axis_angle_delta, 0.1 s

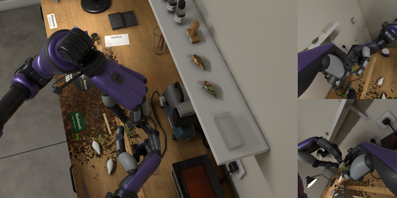R 647 382 246, -8 100 0, 100 8 0, 43, tips 26 47 218, 41 115 220, 11 117 220, -17 70 116, -37 69 104. L 643 392 306, 5 -8 -100, -77 63 -9, 6, tips 27 -65 217, 41 -96 219, 11 -98 219, -17 -74 98, -38 -73 89. Camera 544 -145 1366, 16 48 -86, 96 -29 1

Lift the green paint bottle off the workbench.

right position: 0.0 0.0 0.0; gripper: 3.3; thumb: 0.0 0.4 0.0; index: 0.0 -0.6 0.0; middle: 0.0 -0.6 0.0; ring: 0.0 0.0 0.0; little: 0.1 0.0 0.0
left position: 0.0 0.0 0.0; rotation: 0.46 -0.86 0.24 0.1; gripper: 0.0; thumb: 0.1 -1.6 -0.5; index: -0.2 0.7 -0.3; middle: 0.0 0.8 -0.3; ring: 0.0 0.0 0.0; little: 0.1 0.1 0.0
